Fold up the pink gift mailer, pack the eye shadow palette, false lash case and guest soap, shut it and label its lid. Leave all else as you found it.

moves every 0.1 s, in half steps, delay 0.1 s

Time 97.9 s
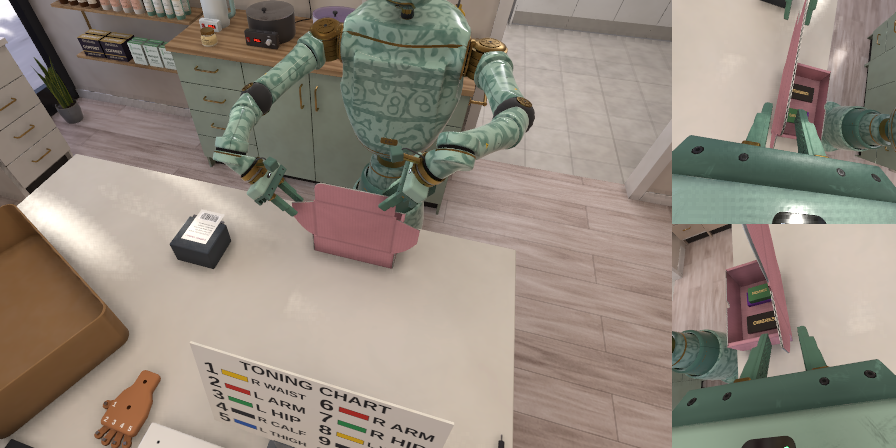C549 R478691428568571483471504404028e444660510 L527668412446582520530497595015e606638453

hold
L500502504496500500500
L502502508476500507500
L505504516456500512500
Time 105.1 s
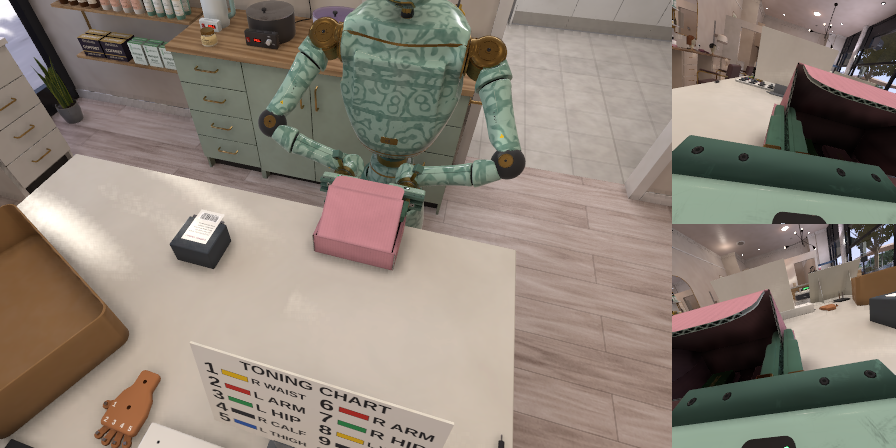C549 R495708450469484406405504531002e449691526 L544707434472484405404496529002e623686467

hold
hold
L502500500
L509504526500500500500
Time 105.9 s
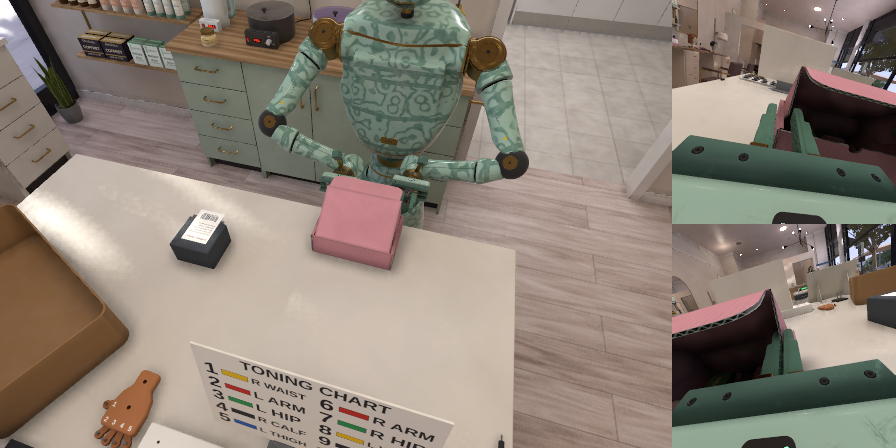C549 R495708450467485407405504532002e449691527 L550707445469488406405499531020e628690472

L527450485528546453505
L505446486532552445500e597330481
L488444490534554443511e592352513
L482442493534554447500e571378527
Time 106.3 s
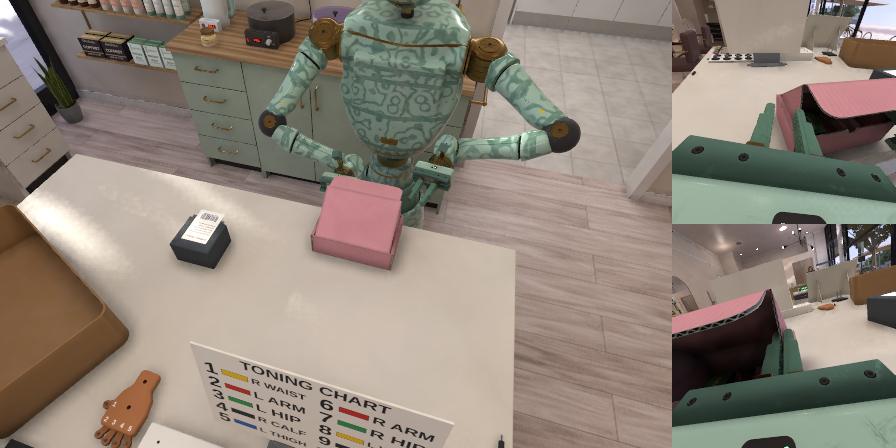C549 R495708450467485407405504532002e449691527 L555698441442523421424519562035e648660465

L482444497530552451500e539380519
L480450501528548457510e500368506
L474458503525542461500
L468468507525538463500
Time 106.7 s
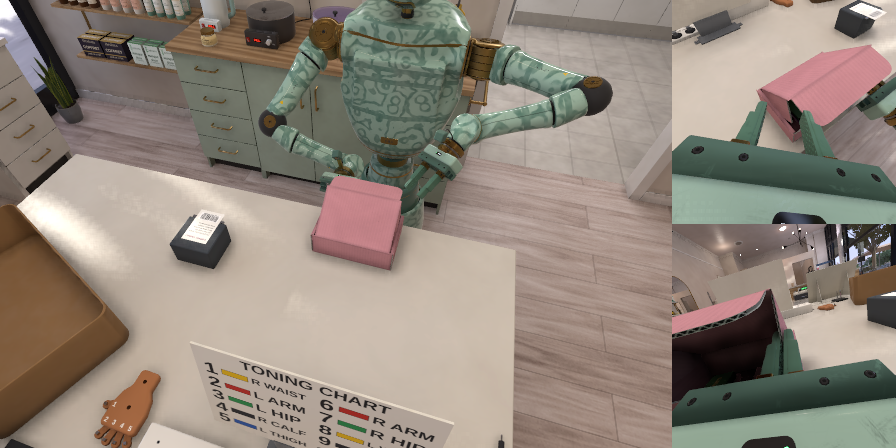C549 R495708450467485407405504532002e449691527 L551687440434559453459524588045e657634468

L466478511523536465510
L468484507519530471500
L470490503513524474500e416428505
L472498507513522476500e455502482
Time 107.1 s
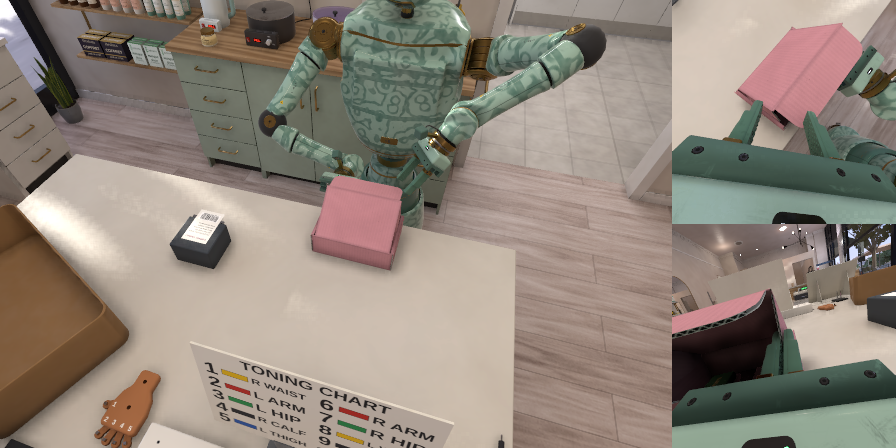C549 R495708450467485407405504532002e449691527 L545684442442579479486516598055e638603468

L473504515515524475500e469536469
L467506517519530471510
L453508522526540459500e410548457
L435508528528544455503e377560458
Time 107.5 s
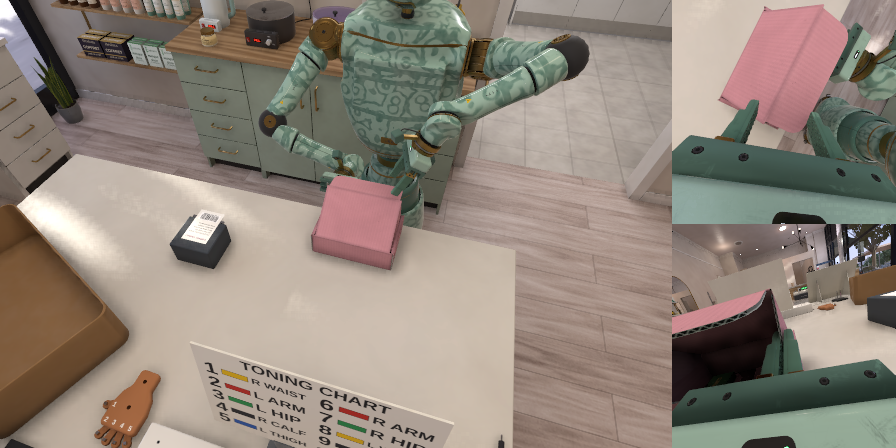C549 R495708450467485407405504532002e449691527 L538685444458591500508504600065e628606463

L415508529523536467500e365560471
L405516527513520482500e376552488
L407532525504508492500e398554498
L419544521
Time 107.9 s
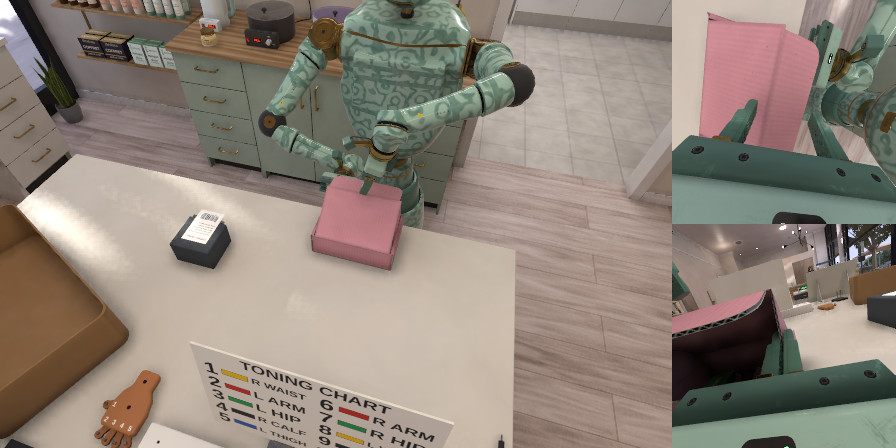C549 R495708450467485407405504532002e449691527 L519688450481596521530485594068e601619457

L443546514
R500498502498500500518 L468534507
R502498502 L488516502
hold
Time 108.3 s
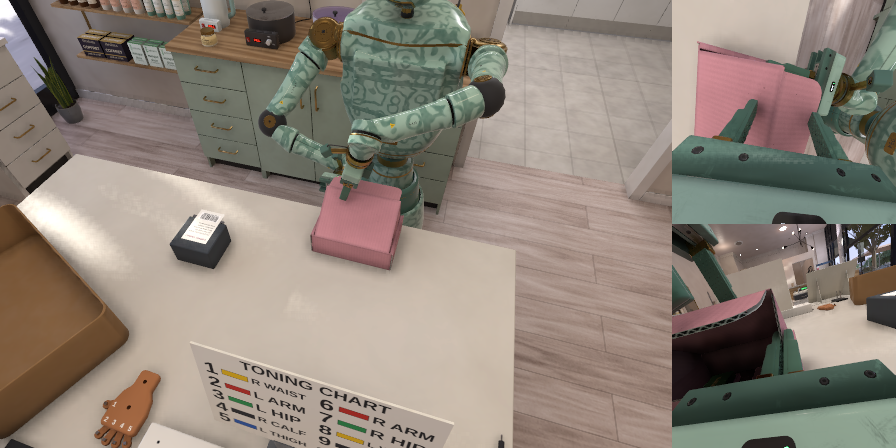C549 R495708450467484407405504532016e449691527 L508695453482596521530485594068e588627457

hold
R505502516
R520510555
R511508572502498498500e489518538
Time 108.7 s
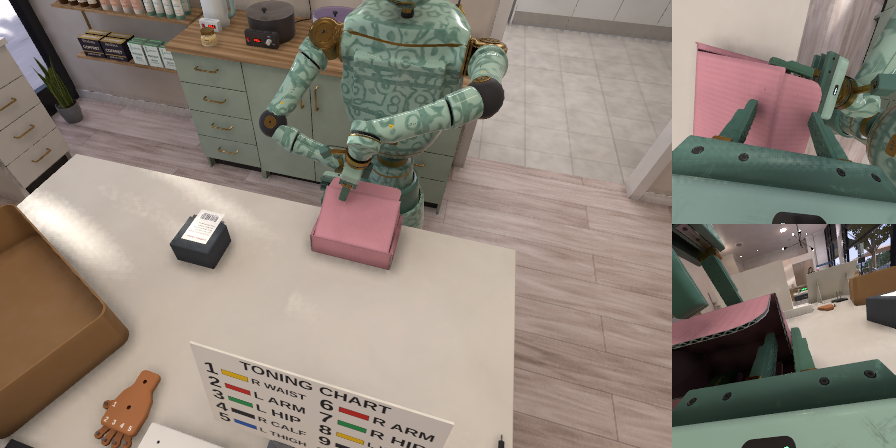C549 R496709453467484407405504532020e450692527 L508696453481596521530485594068e587627457

R464492549506494494497e451478534 L504502500
R430482511514488487500e421434529
R435486484527476477496e411402523
R457494466537468467493e419388515
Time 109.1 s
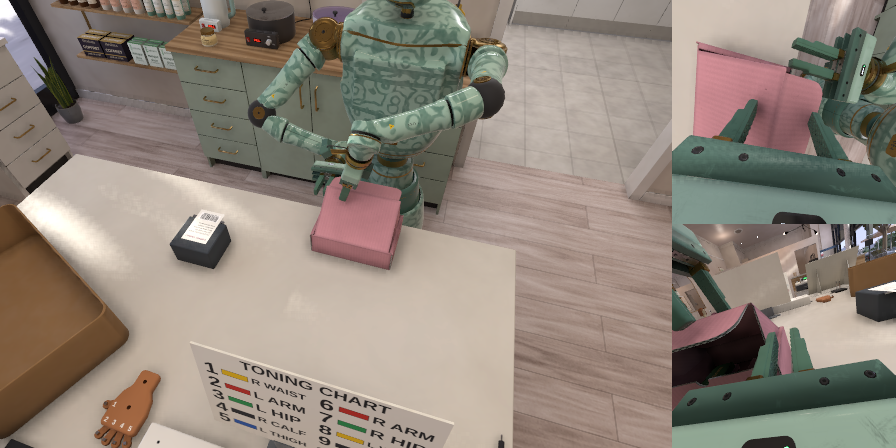C549 R488707460473494404404509526013e440688535 L508696453481596521530485594068e587627457

R472500457543464464500e431384516
R478500451545464464500e447388518
R482500453543464464500e459396519
R484498453543462464490e472404513
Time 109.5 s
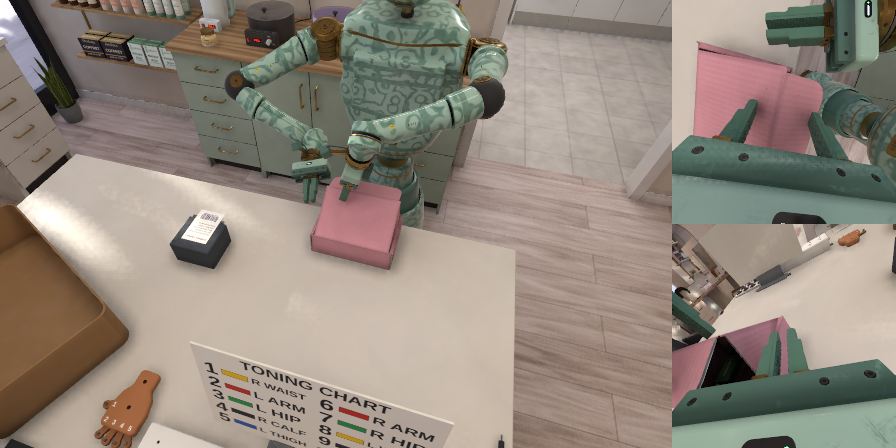C549 R482708451502529404405529507010e426664538 L508696453481596521529485594068e588627457

R484498455545462464500e486412499
R484496455545462462500e499406478
R484494457543462462500
R486492455543462462500
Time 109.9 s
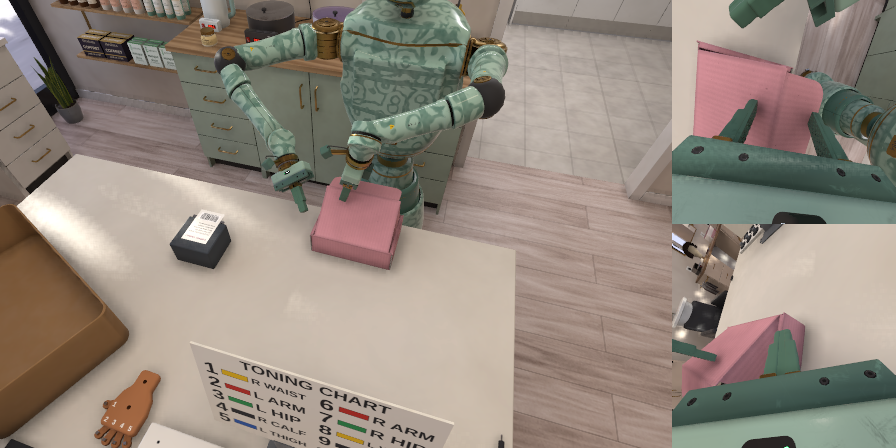C549 R478708442537552423416554495000e422645537 L508696453481596521529486594068e588627457

R492490452543464464500e558436404
R506498450539466467500e564494402
R530518449535470473500e567546408
R552532446525480481500e567574420
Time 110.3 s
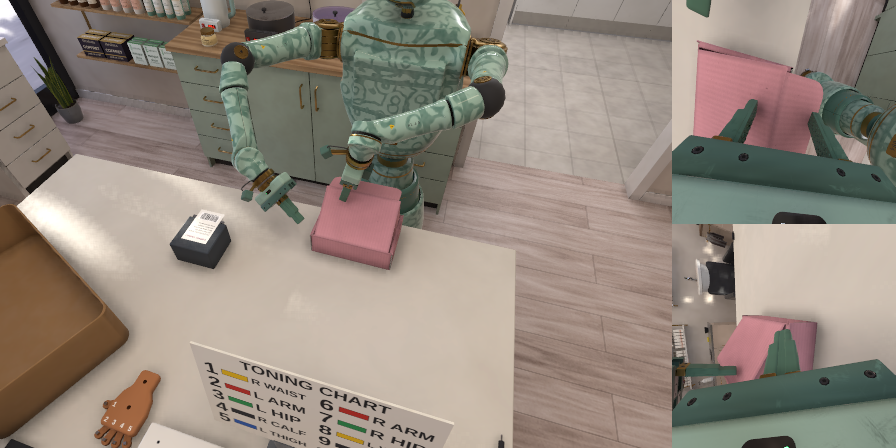C549 R478708431568557453434575495000e433634519 L508696453481596521529486594068e588627457

R566542444512492490500e566574436
R570542454e556560452
R559534478e533534475
R540524497
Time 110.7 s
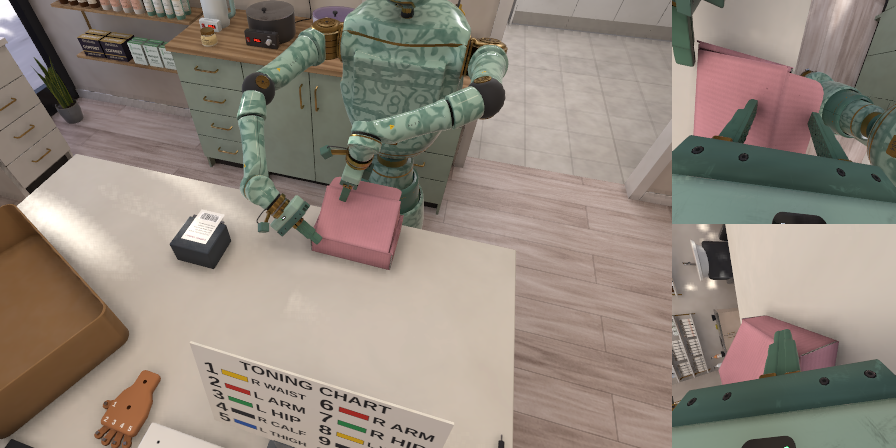C549 R492716421574556463439579498000e447649505 L508696452481596521529485594068e588627457

R520510503
hold
hold
hold
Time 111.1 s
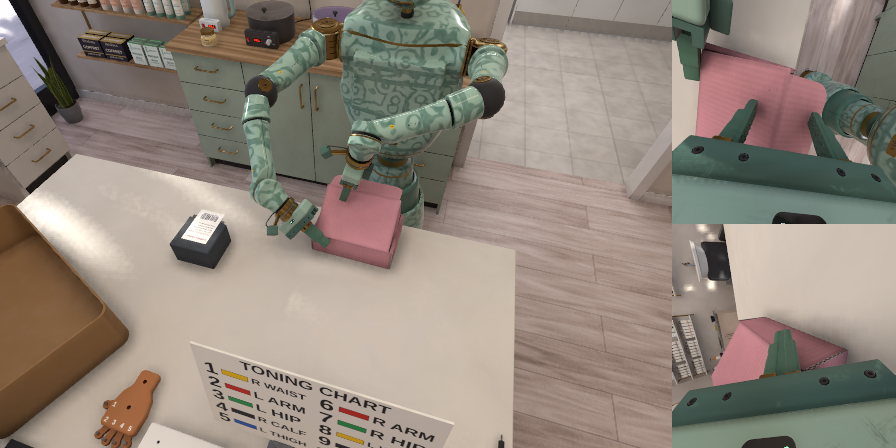C549 R495719421574556463439579498000e449650504 L508696453481596521529485594068e588627457

R500500504500504500500 L498510502478502507497
R500500508500506500500 L496518504453506514491
L496518502443506520500
R500498504500502500500 L496514496443502520492
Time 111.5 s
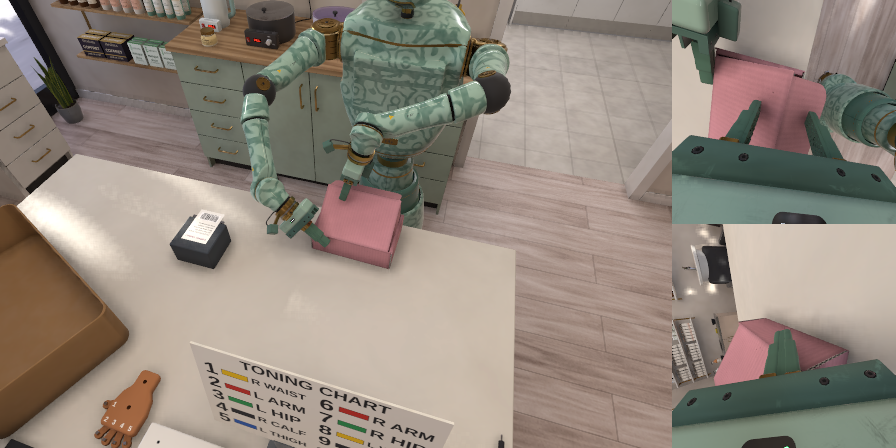C549 R495719422573556461439579500000e447650505 L508699453475597500532509594059e590624457

L496512490443500520500
L496510488443500520490
L497508486447500518500
L497504484451500516494
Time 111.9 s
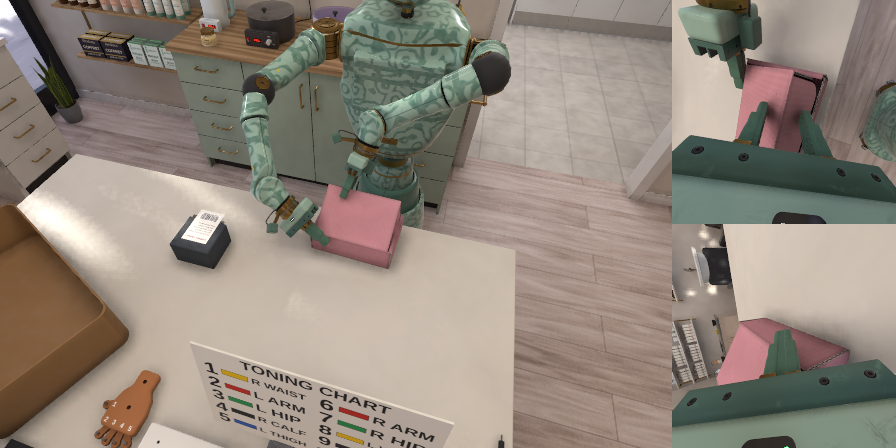C549 R495719422573556460439579500000e447650505 L507701451462584462528550582042e588614461

L495504486457500514495
L494504490468500513500
L498508496482500507500
L502512502494500502497
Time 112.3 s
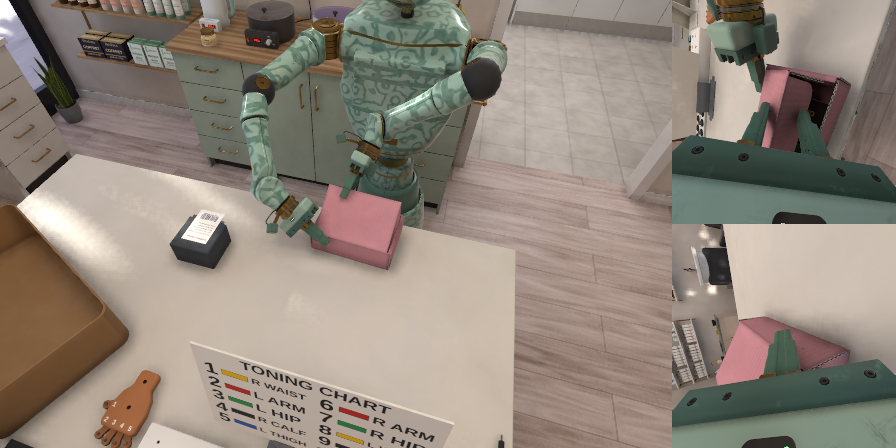C549 R495719422573556460439579500000e447650505 L506702450454567442523572566037e584618461

L502518508508498496500
L504522510520498491500
L504520508526500489500
L502516508528500491511
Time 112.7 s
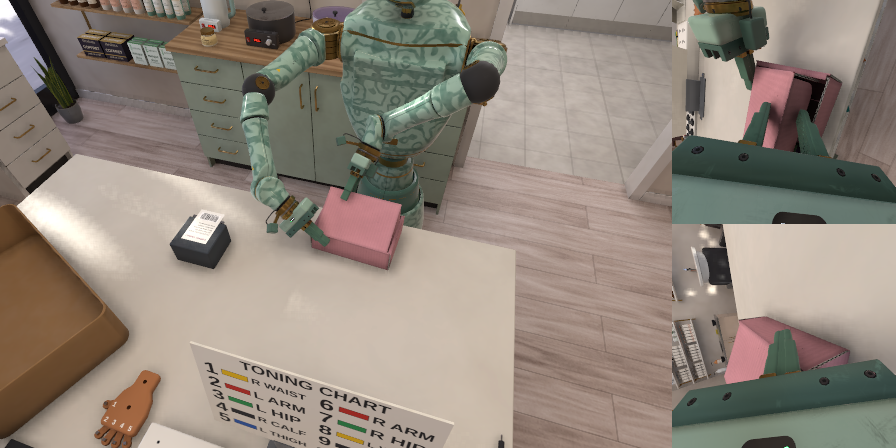C549 R495719422573556460439579500000e447650505 L507706452457574448525565572036e583619461

L502518510522500493500
L504520512518500495506
L505522516528500489500
L507520516541500483500
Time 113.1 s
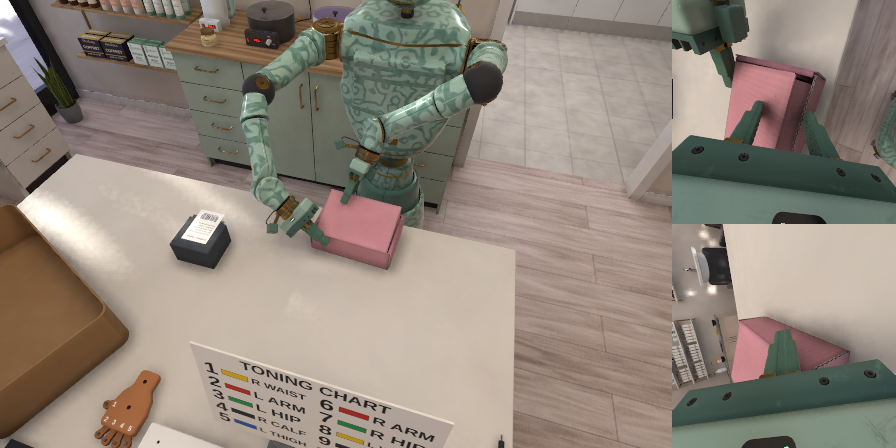C549 R495719422573556460439579500000e447650505 L508710454461583461528551581053e585619460

L504514512545500484503
L502512508545500486500
L500512506540500487500
L500512504532500489500
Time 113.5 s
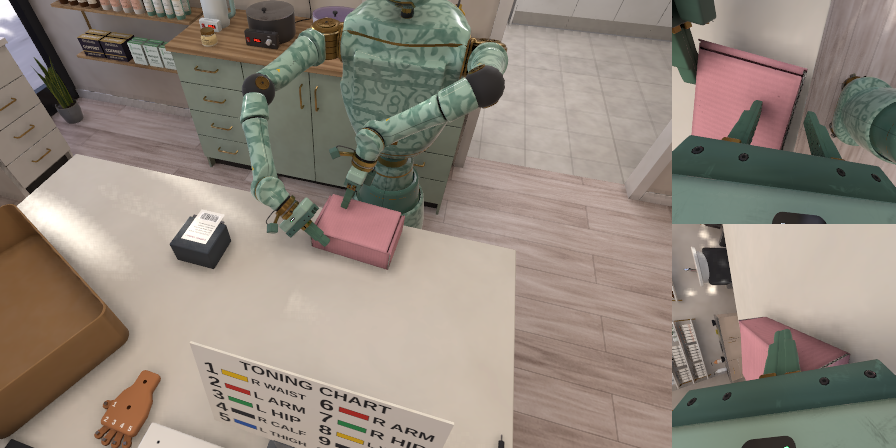C549 R495719422573556460439579500000e447650505 L509713456471595490532519593056e586621459

L500508502522502493500
L500506502514502497500
L500504502506500498500
hold
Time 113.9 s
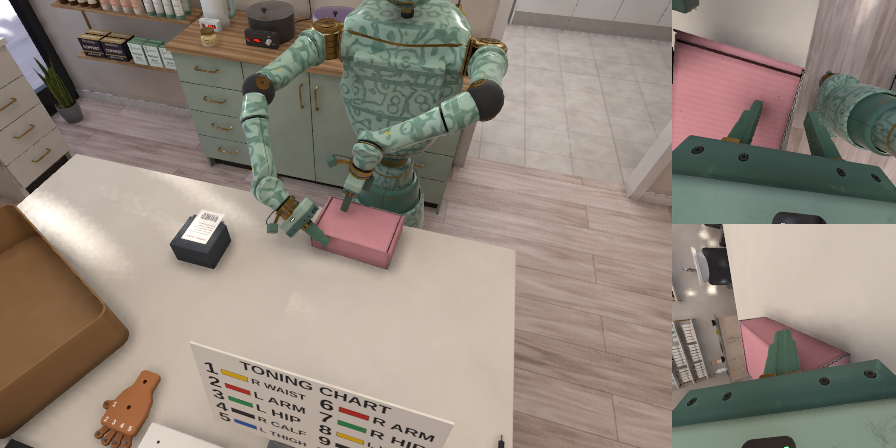C549 R495719422573556460439579500000e447650505 L509715457476597505533504594056e587629457

hold
R486456505500500500513 L508458500
R470414511500500500526 L518416499500498500500e528444503
R463396515 L536410495500482500500
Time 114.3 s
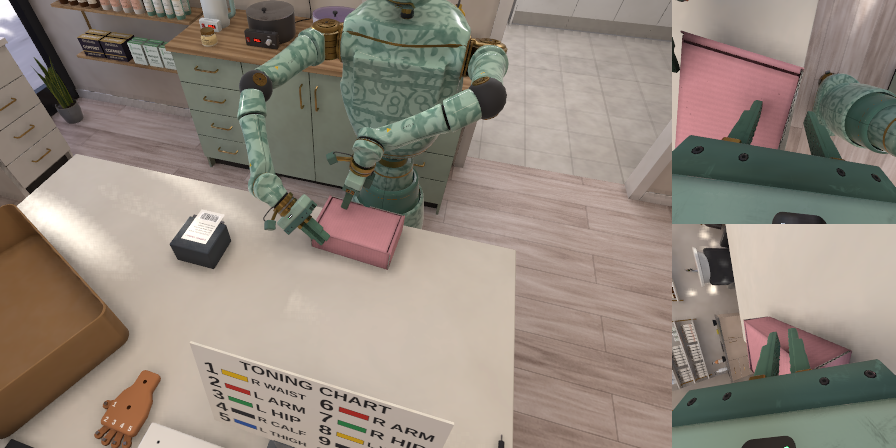C549 R493713422573556460439579500025e445647506 L510709456476597505532504595056e588627457

R468404511494500502500 L556428492500464500495
R492440492468498511500 L571456485502448500500
R515476477439498524500 L581474483502438500492e557430520
R519490473427502535500 L585484483502436500500e553436524
